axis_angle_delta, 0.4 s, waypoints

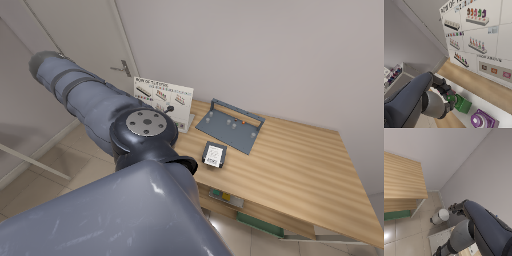R 351 -439 525, 0 0 -100, 100 0 0, 96, tips 15 -12 123, 21 106 124, 4 106 125, -13 107 122, -28 104 102. L 94 593 132, -4 5 -100, 36 -93 -6, 7, tips 15 -36 124, 24 -60 125, 6 -56 125, -10 -43 56, -22 -42 51. Base. Head 63 51. Camera 85 65 725, 29 56 -77, 89 -46 0

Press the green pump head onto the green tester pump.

right position: 0.1 0.3 0.1; rotation: -0.87 0.41 -0.29 0.1
left position: -0.1 0.1 0.0; rotation: -0.99 0.14 -0.02 0.4; gripper: 0.0; thumb: 0.1 -1.8 -0.7; index: -0.2 0.9 -0.3; middle: -0.1 0.9 -0.4; ring: 0.0 0.0 0.0; little: 0.1 0.1 0.0
base: 0.0 0.0 0.0
head: -0.1 0.0
